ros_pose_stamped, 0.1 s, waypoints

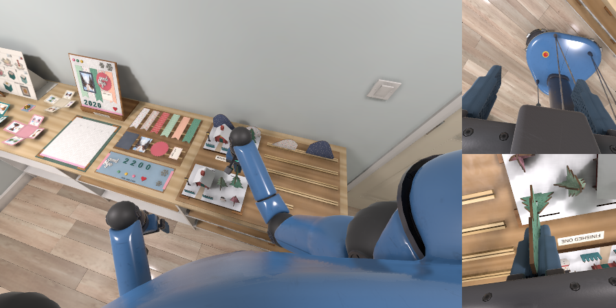R 486 -136 186, 0 0 -100, 50 87 0, 7. L 299 232 189, 0 -1 -100, 0 -100 1, 94. Base. Camera 99 -15 932, 53 -12 -84, -22 -98 0
right_pose: {position: {x: 0.4865, y: -0.1359, z: 0.1860}, orientation: {x: 0.258, y: 0.966, z: 0.001, w: 0.002}}
right_gripper: {position: 0.0065}
left_pose: {position: {x: 0.2995, y: 0.2318, z: 0.1890}, orientation: {x: 1.000, y: 0.000, z: -0.001, w: 0.003}}
left_gripper: {position: 0.0940}
base: {forward: 0.0000, left: 0.0000, turn_left: 0.000}

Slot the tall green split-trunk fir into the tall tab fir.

right_pose: {position: {x: 0.4858, y: -0.1358, z: 0.1288}, orientation: {x: 0.256, y: 0.966, z: 0.016, w: 0.028}}
right_gripper: {position: 0.0000}
left_pose: {position: {x: 0.2992, y: 0.2316, z: 0.1891}, orientation: {x: 1.000, y: 0.000, z: 0.000, w: 0.000}}
base: {forward: -0.0005, left: 0.0001, turn_left: 0.000}
